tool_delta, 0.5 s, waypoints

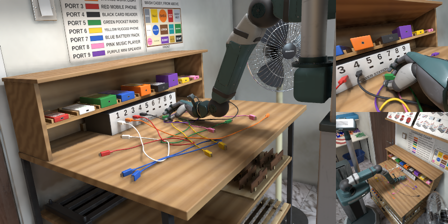R -31 321 1166, -88 47 11, -1 -24 97, 26, tips 16 27 124, 24 68 125, 6 68 125. Base. Camera 1117, -2 25 97, 100 8 0

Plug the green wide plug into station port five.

R505504453498494500501t499499500i500500500m500501500 B500500500
